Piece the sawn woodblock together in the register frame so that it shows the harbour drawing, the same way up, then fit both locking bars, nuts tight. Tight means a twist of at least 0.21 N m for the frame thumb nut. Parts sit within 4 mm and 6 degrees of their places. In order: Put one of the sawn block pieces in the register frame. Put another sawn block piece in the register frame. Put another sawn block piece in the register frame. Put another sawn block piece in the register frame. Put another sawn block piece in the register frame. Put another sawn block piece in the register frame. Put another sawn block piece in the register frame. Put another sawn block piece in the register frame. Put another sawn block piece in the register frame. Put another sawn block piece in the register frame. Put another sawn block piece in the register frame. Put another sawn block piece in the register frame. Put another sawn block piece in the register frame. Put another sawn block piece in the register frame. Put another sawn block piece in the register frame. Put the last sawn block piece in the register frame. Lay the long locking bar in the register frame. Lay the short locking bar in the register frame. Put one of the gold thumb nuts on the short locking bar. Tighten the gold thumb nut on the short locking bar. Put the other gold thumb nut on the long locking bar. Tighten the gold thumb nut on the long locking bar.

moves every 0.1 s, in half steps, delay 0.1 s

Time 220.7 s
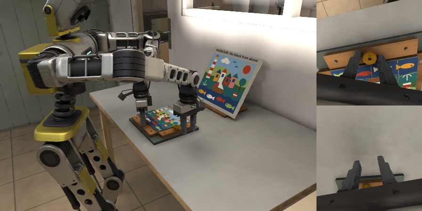C525 R522634468500600500421500439035e477551418 L475644508500600500481500598035e486566575

L500500500500386500500
L500500500500386500500
L500500500500386500500
L500500500500386500500
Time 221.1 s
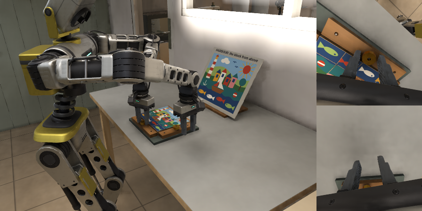C525 R522634467500600499421500439035e477552418 L475644508500600500414500551035e486570577

L500500500500386500500
L500500500500386500500e494518505
L500500500500386500500
L500500500500386500500
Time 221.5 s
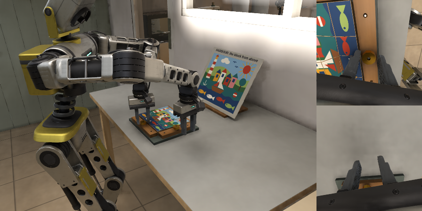C525 R522634467500600500421500439035e477552418 L475644508500600500405500469035e484575578

L500502500500386500500
L500500500500386500500e493524507
L500500500500386500500
L500500500500386500500
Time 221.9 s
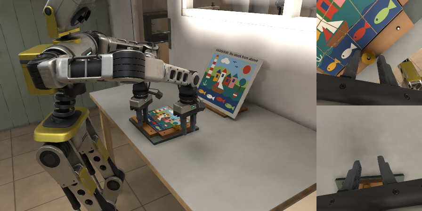C525 R522634467500600499421500439035e477552418 L475644508500600500460500408035e483580579

L500500500500386500500e492522503
L500500500500386500500
L500500500500390500500
L500500500500424500500
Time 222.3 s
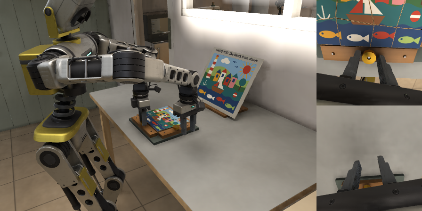C525 R522634467500600499421500439035e477552418 L475644508500600500542500409035e481585579

L500500500500468498480
hold
hold
hold
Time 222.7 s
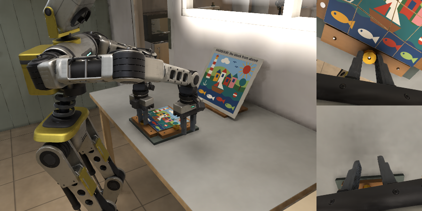C525 R522634467500600499421500439035e477552418 L475644508500600500570500429025e480588580

L500500500500504500500
L500502498500540500500e506486499
L500502498500586500500
L500502498500612500500
L500502498500618500500
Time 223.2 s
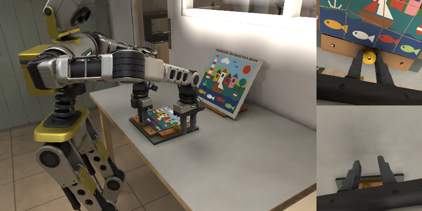C525 R522634468500600499421500439035e477552418 L475644508500600500546500411025e481585580

L500502498500618500500e512470497
L500502498500618500500
L500502498500620500500
L500502498500620500500
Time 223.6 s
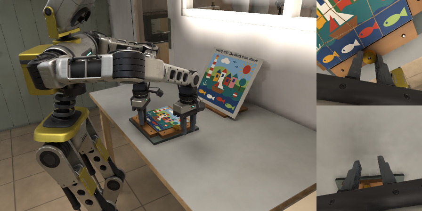C525 R522634468500600499421500439035e477552418 L475644508500600500462500408025e483580579

L500502498500618500500e509472491
L500502498500618500500
L500502498500618500500
L500502498500620500500
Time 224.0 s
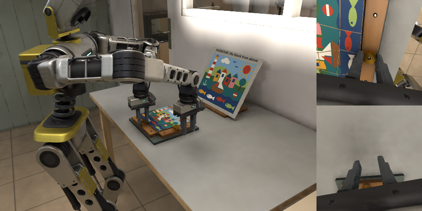C525 R522634468500600499421500439035e477552418 L475644508500600500405500470025e484574578

L500502496500620500500
L498502496500618500500e507476487
L498502496500618500500
L498502498500618500500
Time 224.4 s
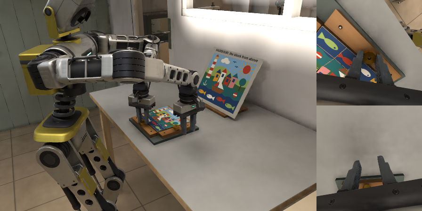C525 R522634468500600499421500439035e477552418 L475644508500600500416500554025e486570577

L498500498500618500500
L498500498500620500500e505476491
L498500498500620500500
L498500498500616500500
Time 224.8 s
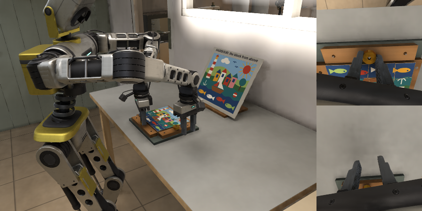C525 R522634467500600499421500439035e477552418 L475644508500600500487500599025e486565575

L498500498500582500500
hold
L500500498498510500500
hold
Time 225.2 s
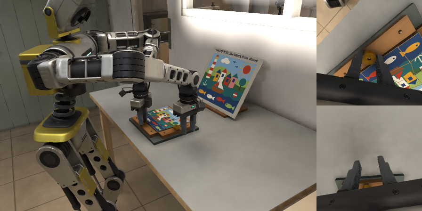C525 R522634468500600499421500439035e477552418 L475644508500600501541499591027e487563574

hold
L500500498500502500510
L500500498500502500508
hold
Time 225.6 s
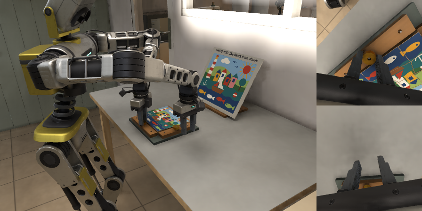C525 R522634468500600499421500439035e477552418 L475644508500600500542500591027e487563574

hold
hold
L500494500
L500486502
L503470514
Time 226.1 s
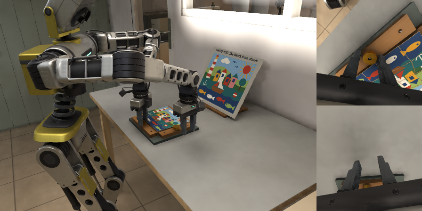C525 R522634467500600500421500439035e477552418 L475643508500600500543500590035e487562574

L507454533500498500500
L517450569500496500500e470458578
L523454604500496500500e445462614
L527458624500494500500e423468631
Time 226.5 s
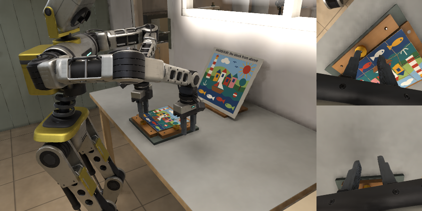C525 R522634467500600500421500439035e477552418 L476635515500600500542500591035e484556583

L527458628500494500500e406476624
L527456626502494500500
L525458626502494502500
L525458626
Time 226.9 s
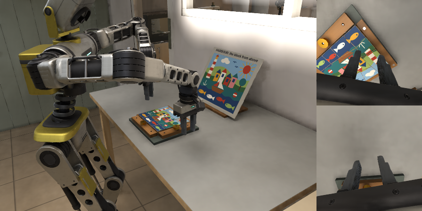C525 R522634467500600500421500439035e477552418 L482625542501600499538500593035e464551610

L527460624502496500500
L523466602502494500500
L516476573
L510488539
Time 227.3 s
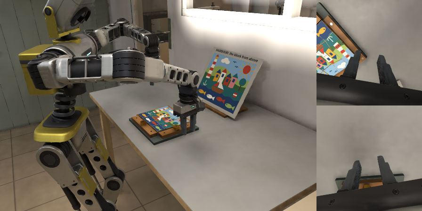C525 R522634468500600500421500439035e477552418 L487617567500600499534501594035e443554624

L506496516
hold
hold
hold
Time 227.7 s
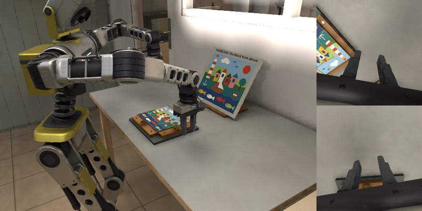C525 R522634467500600500421500439035e477552418 L489615572500600500534500594035e439555625

hold
hold
hold
hold
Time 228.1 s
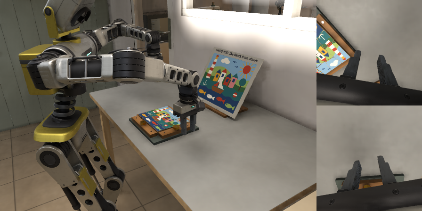C525 R522634467500600499421500439035e477552418 L489615572500600500534500594035e440555625

hold
hold
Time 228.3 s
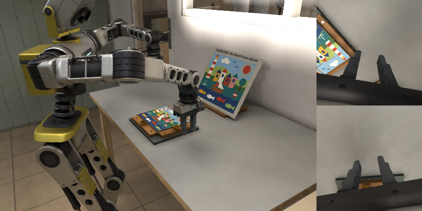C525 R522634467500600499421500439035e477552418 L489615572500600500534500594035e440555625

hold
hold
hold
hold
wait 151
done
